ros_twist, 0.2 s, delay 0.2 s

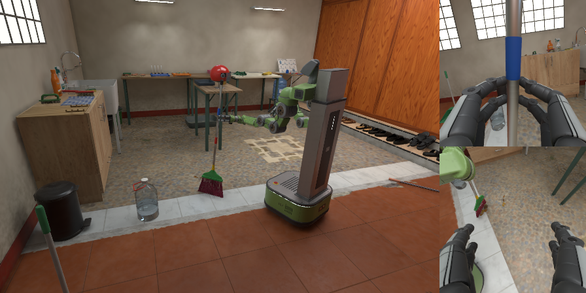R 547 -223 712, 49 45 -74, 67 -74 0, 126, tips 18 -74 147, 18 74 147, -18 74 147, -18 -74 147. L 711 302 724, 39 91 14, 92 -37 -16, 14, tips 18 15 146, 18 -15 146, -18 -15 146, -18 16 145. Base. Camera -928 1675 1347, 70 -60 -39, -64 -77 2

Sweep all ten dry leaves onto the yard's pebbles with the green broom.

right_twist: {linear: {x: 0.001, y: -0.002, z: -0.001}, angular: {x: 0.00, y: 0.00, z: 0.00}}
right_gripper: {position: 0.126}
right_thumb: {thumb_x: 0.000, thumb_y: 0.000, thumb_z: 0.000}
right_index: {index_x: 0.000, index_y: 0.000, index_z: 0.000}
right_middle: {middle_x: 0.000, middle_y: 0.000, middle_z: 0.000}
right_ring: {ring_x: 0.000, ring_y: 0.000, ring_z: 0.000}
left_twist: {linear: {x: 0.001, y: -0.002, z: 0.000}, angular: {x: 0.00, y: 0.00, z: 0.00}}
left_gripper: {position: 0.000}
left_thumb: {thumb_x: 0.000, thumb_y: 0.000, thumb_z: 0.000}
left_index: {index_x: 0.000, index_y: 0.000, index_z: 0.000}
left_middle: {middle_x: 0.000, middle_y: 0.000, middle_z: 0.000}
left_ring: {ring_x: 0.000, ring_y: 0.000, ring_z: 0.000}
cmd_vel: {linear: {x: 0.127, y: -0.275}, angular: {z: -0.01}}
